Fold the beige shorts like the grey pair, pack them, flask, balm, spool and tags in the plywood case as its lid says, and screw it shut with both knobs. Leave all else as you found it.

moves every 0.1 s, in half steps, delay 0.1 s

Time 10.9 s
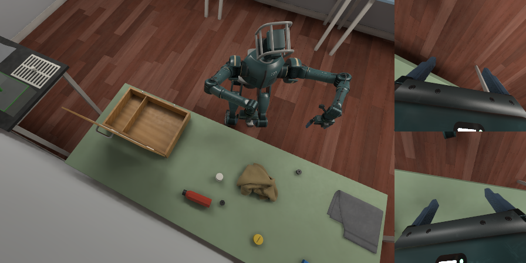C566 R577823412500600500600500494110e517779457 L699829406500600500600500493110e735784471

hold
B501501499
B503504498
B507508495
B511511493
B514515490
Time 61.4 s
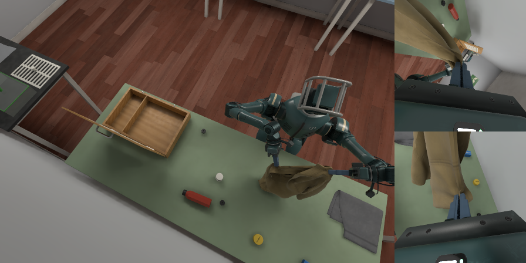C566 R602776324524570433450449430002e548777411 L643736307412546515452414482003e731771319

hold
hold
hold
hold
R500502500500500500540
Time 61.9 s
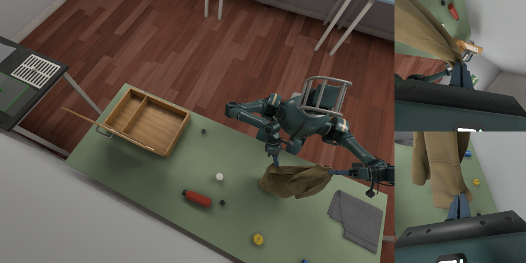C566 R602776324524570433450449430002e548777411 L643736307412546515452414482003e731771319

R500502500500500500540
R500500500500500500540
R500498500500500500538
hold
hold
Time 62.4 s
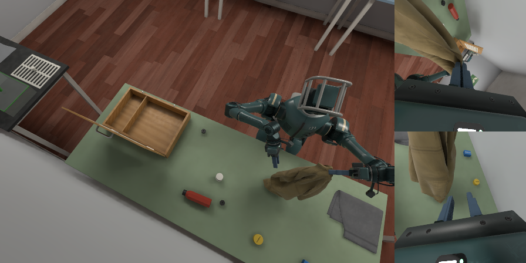C566 R602776324524570433450449430040e548777411 L644735307412546515452414482003e731771319

hold
hold
hold
hold
R493500513
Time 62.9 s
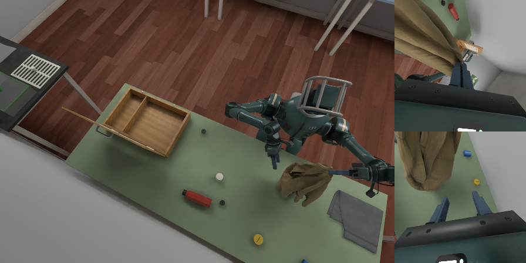C566 R602776324524570433450449430056e548777411 L644735307412546515452414482003e731771319

R485500526499498496505e487506527
R477500539500496492500e480514542
R471500547499496490508
R469500547499496490500
R471498541498494488500
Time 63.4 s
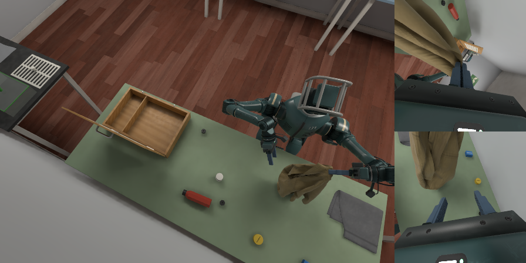C566 R596776333529568432449452429065e543782422 L644735307412546515452414482003e731771319

R476500524501494483500
R482504510502494480500
R488512502503492476500
R490518501504492474500
R488526502504494474500
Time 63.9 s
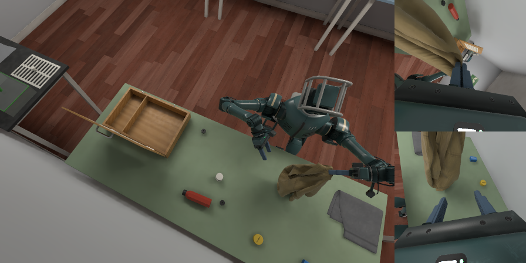C566 R591778338548560436445464425065e540790428 L644735307412546515452414482003e731771319

R490534501504494474500
R492542500504492474500
R494548500502492474500
R496556499502494474500
R496560499504494474500
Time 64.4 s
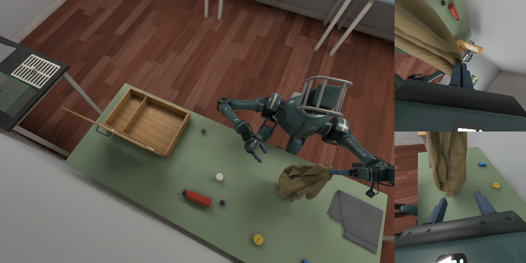C566 R588788338564549441443479421065e538800434 L644735307412546515452414482003e731771319

R497560497504494474500
R499556496503494476500
R501546496503494482500
R501532496501496489500
R501516497501498496500
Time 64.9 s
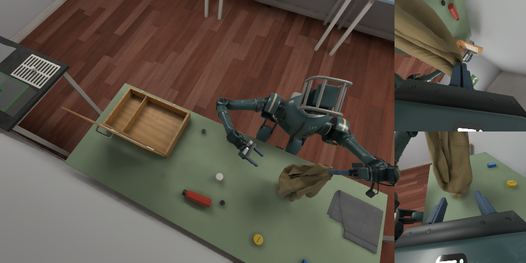C566 R588803337576536446444494417065e538808438 L644735307412546515452414482003e731771319

hold
hold
R500500500
hold
hold
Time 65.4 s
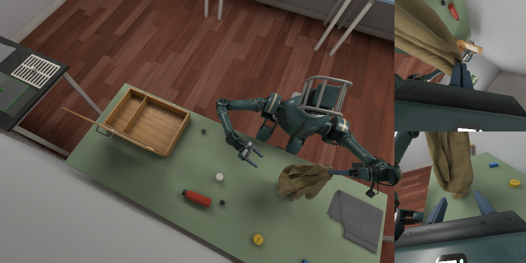C566 R588804337577536446445494417065e538808437 L644735307412546515452414482003e731771319

hold
hold
hold
hold
hold
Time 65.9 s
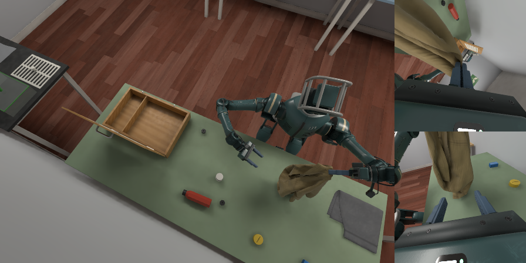C566 R588804337577536446445494417065e538808437 L644735307412546515452414482003e731771319

hold
hold
hold
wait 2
R510504497499496498500
R522508491501492496495
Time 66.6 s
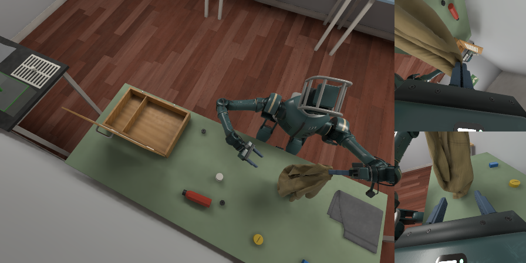C566 R588805337577536447445494417065e538809437 L644735307412546515452414482003e731771319

R535512485500488494500e501502468
R544516480500484494494
R552518478500480494500
R557520476500478492496
R557520476500478492500
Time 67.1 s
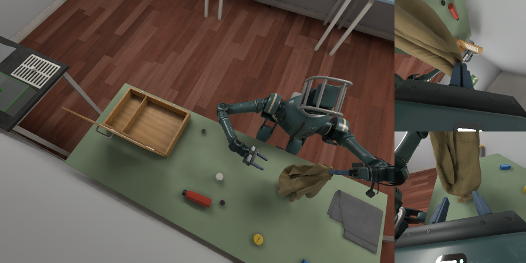C566 R600809332586531459458497409052e539812424 L644735307412546515452414482003e731771319

R557520476500480492496
R557520474500480492500
R555520474500480492496
R552518478500480492500
R547516481500482492500
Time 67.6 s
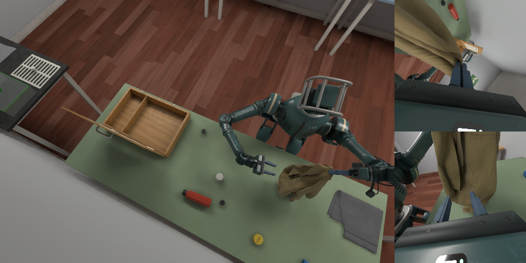C566 R616814325594523477476500403044e544818407 L644735307412546515452414482003e731771319

R537512484501486496500e520508458
R526510490499490498500e514504472
R513504496e507500487
R504502499499500498497
R500500500500500500497
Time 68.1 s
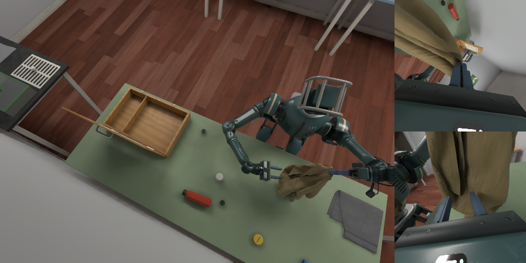C566 R623817322597520487486500401044e548820400 L644735307412546515452414482003e731771319

R498500501500500500500
hold
hold
hold
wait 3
R506500498
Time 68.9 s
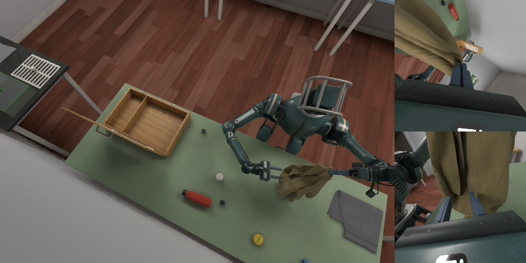C566 R623817322597520486486500401041e548820400 L644735307412546515452414482003e731771319

R511502496500500500503
R518504498
R522506497
R528508495
R530508495
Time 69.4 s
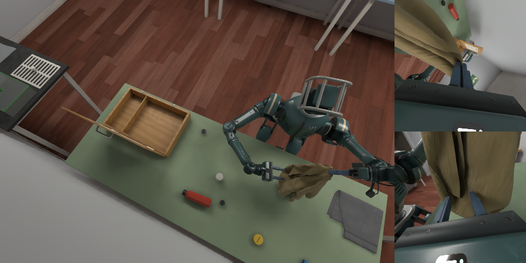C566 R628818321597520487486500401044e549821398 L644735307412546515452414482003e731771319

R530508497
R530508497
R530508495
R528508495501500502503
R526508496
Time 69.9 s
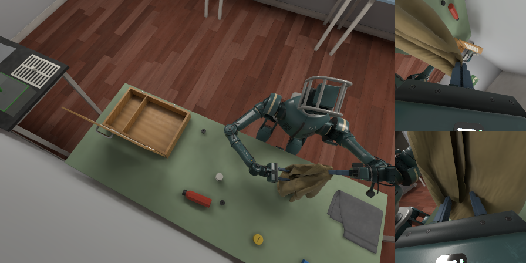C566 R637821319597520487486500401047e552822394 L644735307412546515452414482003e731771319

R524506497500500500500
R520504498500500500497
R514502498
hold
R502502499
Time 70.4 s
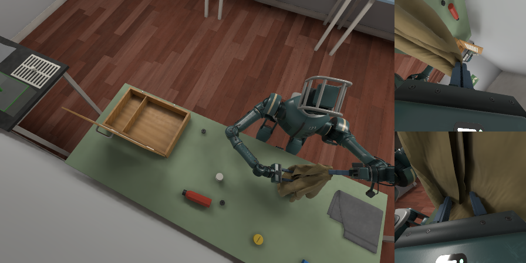C566 R641822319597520487486500401044e553822392 L644735307412546515452414482003e731771319

hold
hold
R500500500500500500503
hold
R500498500500500500497
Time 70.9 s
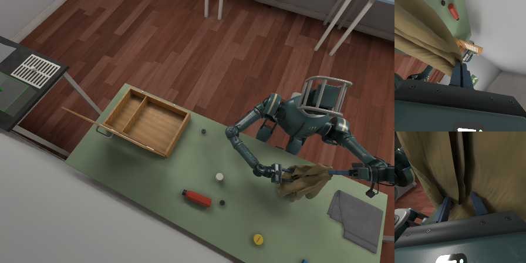C566 R641822319597520487486500401047e553822392 L644735307412546515452414482003e731771319

hold
hold
R501500502500500500509
hold
hold
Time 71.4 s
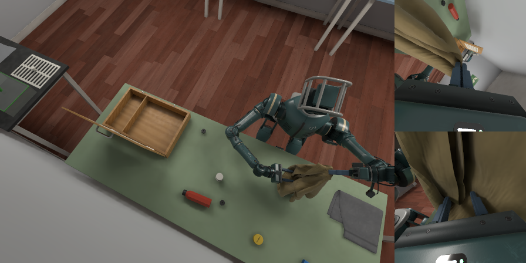C566 R641822319597520487486500401046e553822392 L644735307412546515452414482003e731771319

hold
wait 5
R502502499500500500490
R506502498499500498490
R508502498499500498490
R508502498500500500490
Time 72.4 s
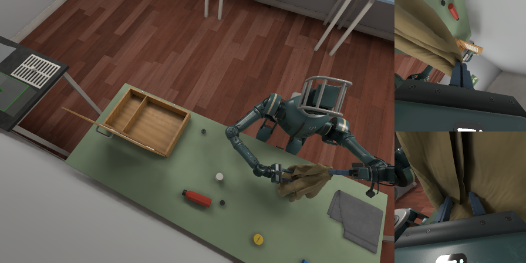C566 R642822319597520487486500401036e554823392 L644735307412546515452414482003e731771319

hold
hold
hold
hold
hold
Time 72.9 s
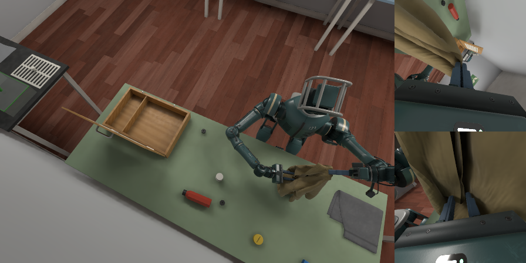C566 R643822318597520487486500401027e554823391 L644735307412546515452414482003e731771319

R500500500500500500490
R500500500500500500490
R500500500500500500490
R500500500500500500491
R500500500500500500492
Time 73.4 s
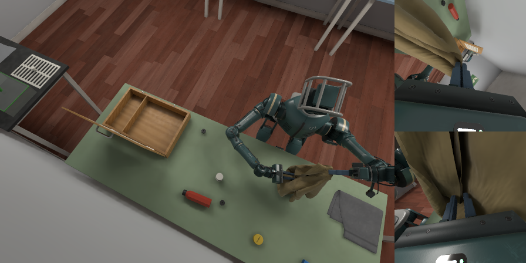C566 R643822318597520487486500401013e554823391 L644735307412546515452414482003e731771319

R500500500500500500493
hold
R500500500500500500495
hold
hold
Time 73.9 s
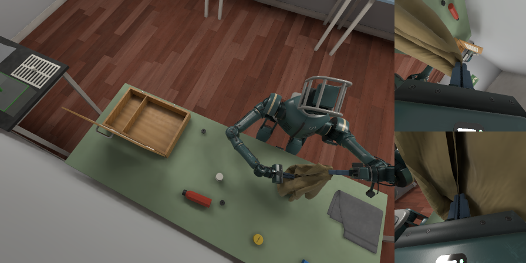C566 R643822318597520487486500401002e554823391 L644735307412546515452414482003e731771319

hold
hold
hold
hold
hold
hold
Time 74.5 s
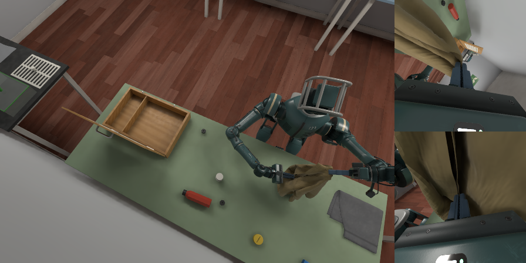C566 R643822318597520487486500401002e554823391 L644735307412546515452414482003e731771319

hold
hold
R492498502501502502500
R483496505
R471492507501504504500
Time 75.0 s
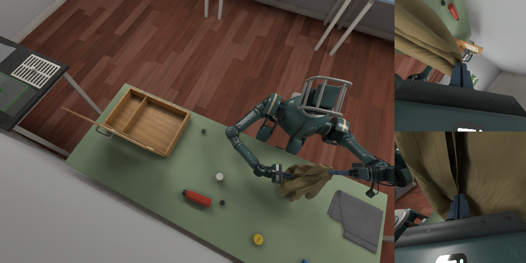C566 R641822319597521486485501401002e553822392 L644735307412546515452414482003e731771319

R463490509502508508500
R457488511500508508500
R455488512500508508500e478476530
R455486510502508508500e478468530
R457484511503508510500e480470529 L500500500
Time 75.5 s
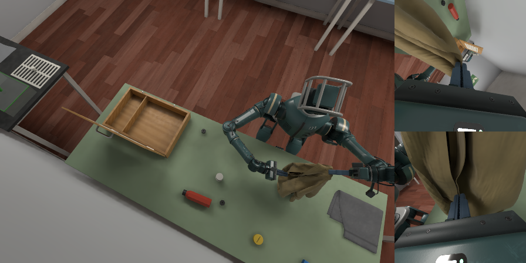C566 R629819321594528479478501402002e547816401 L644735307412546515452414482003e731771319

R457482511503508510500
R457480509502510508500
R459478509502510508500
R461478510500508508500
R461476510500508508500
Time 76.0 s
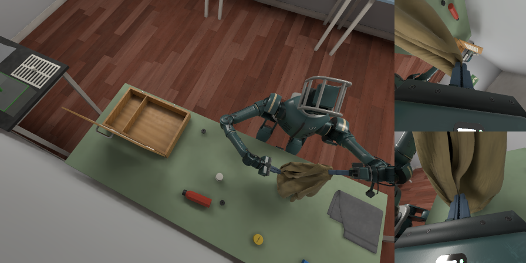C566 R618813324589536472470500405002e543810408 L643736307412546515452414482003e731771319

R459476511502510508500
R459474511503510510500
R461472510503510510500
R463470508502510508500
R463468508502508508500
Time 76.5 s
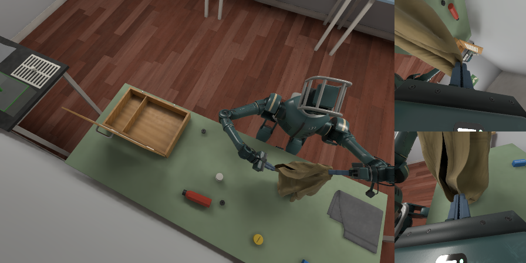C566 R607806327583544465461500408002e541804415 L643736307412546515452414482003e731771319

R463468509502508508500
R466468511500510508500
R466468511500510508500
R469468510502508508500
R478474505502506506500
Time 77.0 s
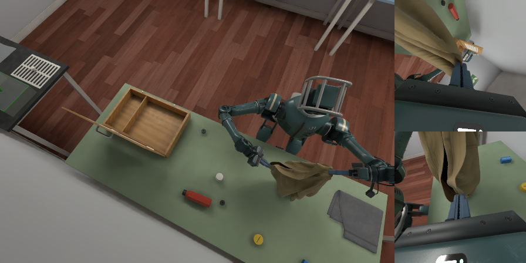C566 R597797330576550460454498411002e540799419 L643736307412546515452414482003e731771319

R486482502501504504500
R492492502
hold
hold
hold
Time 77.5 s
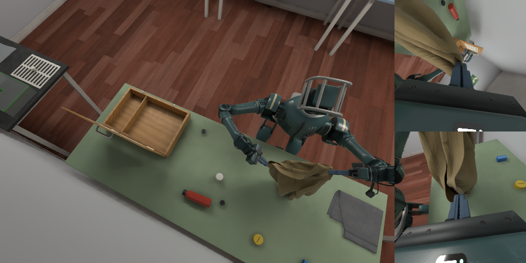C566 R595794330575552459453498412002e540798420 L643736307412546515452414482003e731771319

hold
hold
hold
hold
hold
